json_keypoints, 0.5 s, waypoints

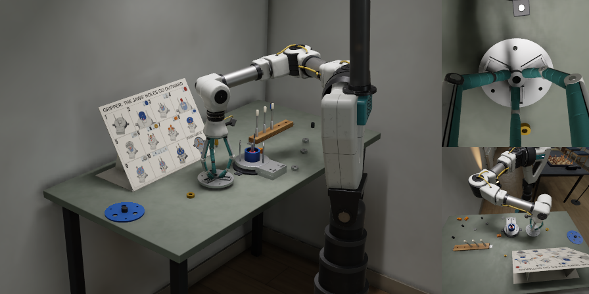R 485 -229 31, 0 0 -100, -54 84 0, 20, tips 0 -15 198, 15 9 199, -15 9 199. Base. Camera -204 1749 1043, 29 -87 -40, -95 -32 1
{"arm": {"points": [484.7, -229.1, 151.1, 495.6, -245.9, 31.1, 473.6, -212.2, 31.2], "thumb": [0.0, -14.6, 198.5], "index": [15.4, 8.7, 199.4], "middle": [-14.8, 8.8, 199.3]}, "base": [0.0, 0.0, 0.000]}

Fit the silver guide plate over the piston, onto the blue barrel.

{"arm": {"points": [462.8, -276.0, 254.7, 471.2, -284.7, 134.7, 454.6, -266.6, 134.8], "thumb": [0.0, 3.4, 191.5], "index": [-9.6, -5.4, 188.4], "middle": [10.3, -5.2, 188.3]}, "base": [0.1, 0.0, 0.000]}
